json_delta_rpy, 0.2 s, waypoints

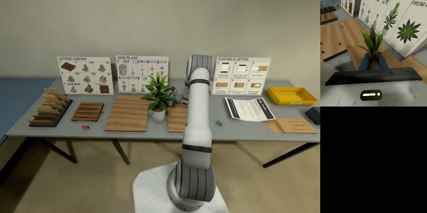R 681 -67 16, 64 61 -47, 69 -73 0, 25. Base. Camera -1 129 739, 63 -17 -75, -26 -97 0

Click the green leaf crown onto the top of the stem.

{"arm": {"position": {"x": 0.2, "y": 0.3, "z": 0.5}, "grip": 0.00}, "base": {"forward": 0.1, "left": 0.0, "turn_left": 0.0}}
